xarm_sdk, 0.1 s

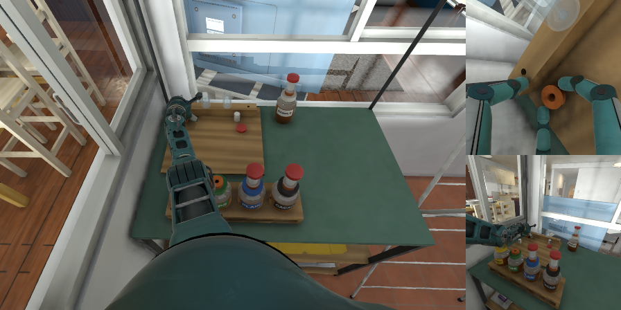R 798 99 46, 62 -1 -79, -79 2 -62, 50, tips 0 -33 152, 29 16 152, -29 17 152. Base. Head -8 55. Camera 102 -10 714, 57 -8 -82, -14 -99 0
arm.set_servo_cartesian([797.9, 99.4, 46.1, -141.9, 0.0, -91.2])
arm.set_gripper_position(287)
arm.move_thumb(0.0, -33.2, 152.3)
arm.move_index(28.6, 16.5, 152.2)
arm.move_middle(-29.0, 16.8, 152.3)
base.move(0.0, 0.0, 0.0)
head.move(-8.0, 55.1)

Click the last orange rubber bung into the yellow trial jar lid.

arm.set_servo_cartesian([797.8, 98.7, 45.5, -141.9, 0.0, -91.3])
arm.set_gripper_position(237)
arm.move_thumb(0.0, -26.7, 152.3)
arm.move_index(23.1, 13.5, 152.2)
arm.move_middle(-23.5, 13.3, 152.3)
head.move(-7.9, 55.1)
